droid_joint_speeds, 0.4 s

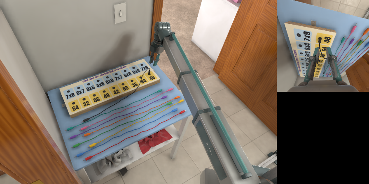R joints 63 94 180 225 10 -99 -116, 462 -736 145, 11 16 -98, -81 59 0, 22. Torso joints 574. Base. Camera 378 222 1030, 11 -62 -78, -98 -20 2

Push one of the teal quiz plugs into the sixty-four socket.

[-0.21, 0.04, -0.077, -0.078, -0.62, 0.22, 0.28, 0.78, 0.000, 0.000, 0.000, 0.000]
